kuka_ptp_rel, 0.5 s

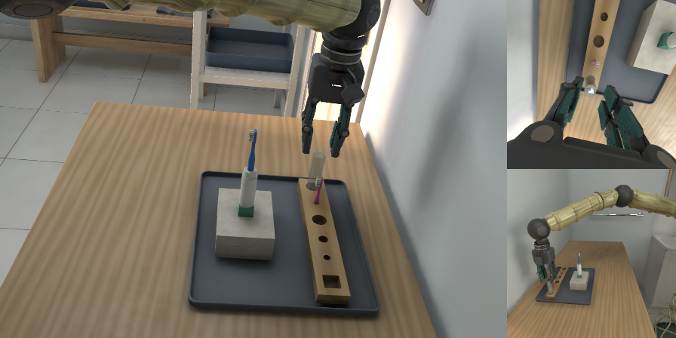R joints 105 -4 56 53 -55 -74 -41, 907 174 126, -1 0 -100, -100 2 1, 38. Torso joints 610. Base. Camera 770 -595 582, 3 82 -57, 99 4 10

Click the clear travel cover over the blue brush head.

PTP_REL {A1 -0.89, A2 -0.51, A3 0.17, A4 -1.57, A5 -0.16, A6 -0.44, A7 -4.28}
GRIP(37.3)
